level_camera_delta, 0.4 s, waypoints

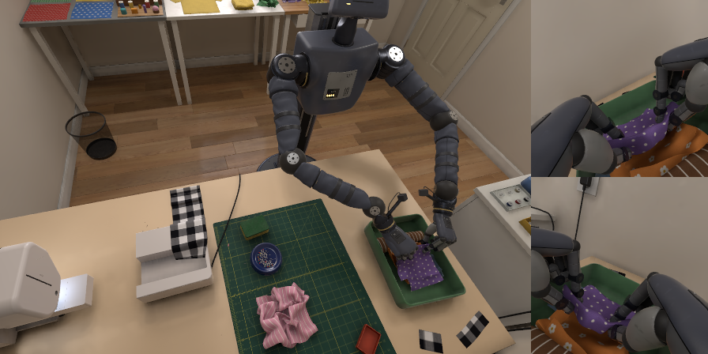R 565 858 316, 50 85 -15, 37 -37 -85, 0, tips 13 36 125, 17 49 125, 6 45 63, -10 43 56, -22 42 51. L 636 861 336, -31 87 -38, -8 38 92, 0, tips 14 -37 125, 17 -52 126, 7 -45 63, -11 -43 56, -22 -42 51. Base. Camera 1677, 6 81 58, 100 -8 0

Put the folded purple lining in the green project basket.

R498506506501500500501t504525490i504477488m500500500r500500500l500500500 L498504506501500500500t503474489i505526488m500500501r500500500l500500500 B500500500
